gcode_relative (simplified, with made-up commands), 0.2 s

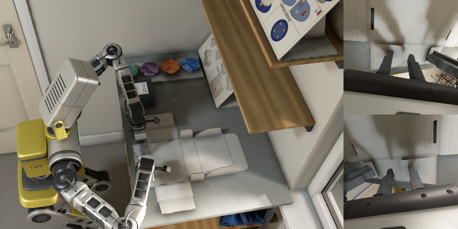R 368 -115 830, 8 41 -91, -1 -91 -41, 34. L 372 -7 829, 5 -42 -91, -7 -91 42, 33. Base. Camera 196 -1030 2433, 17 59 -79, 97 -23 4

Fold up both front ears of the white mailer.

T1 G91 G1 X1.2 Y-9.2 Z21.9 A-2.7 B0.5 C-1.1 S49.6
T2 G91 G1 X1.5 Y1.5 Z21.6 A3.6 B0.5 C1.3 S50.4
